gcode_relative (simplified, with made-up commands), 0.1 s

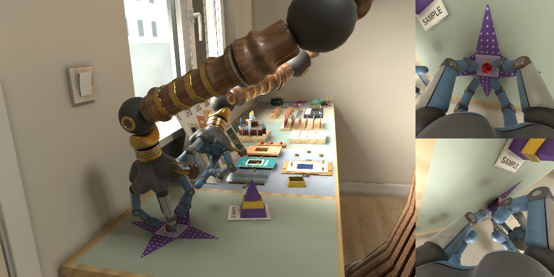R 655 266 68, 15 66 -73, 17 71 68, 14, tips 0 0 178, 34 0 132, 0 34 132, -34 0 132. L 692 424 42, -5 -25 -97, -56 81 -18, 54, tips 0 41 182, 33 0 179, 0 -33 179, -33 0 179. Base. Camera 355 1177 444, 27 -93 -25, -96 -26 -7

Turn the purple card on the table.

T1 G91 G1 X-2.7 Y-4.5 Z-1.9 A-0.6 B0.0 C-0.7 S14.5
T2 G91 G1 X-0.2 Y-1.2 Z1.8 A3.4 B-0.9 C0.0 S76.5
T2 M100 (thumb) 0.0 4.4 -0.3
T2 M100 (index) 5.6 0.0 -0.1
T2 M100 (middle) 0.1 -5.8 0.0
T2 M100 (ring) -5.3 0.0 0.0
